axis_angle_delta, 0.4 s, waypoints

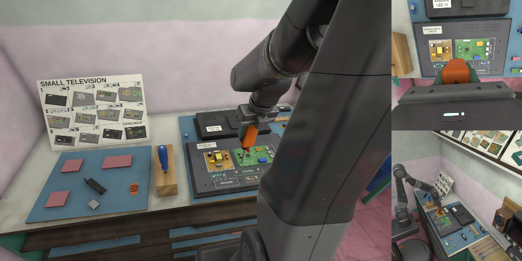R 435 -97 204, 21 1 -98, 3 -100 0, 42. Base. Camera -10 163 637, 74 -14 -66, -18 -98 0

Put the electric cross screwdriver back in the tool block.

position: 0.6 2.2 5.0; rotation: 0.01 0.01 1.00 6.8; gripper: 3.2
base: 0.0 0.0 0.0
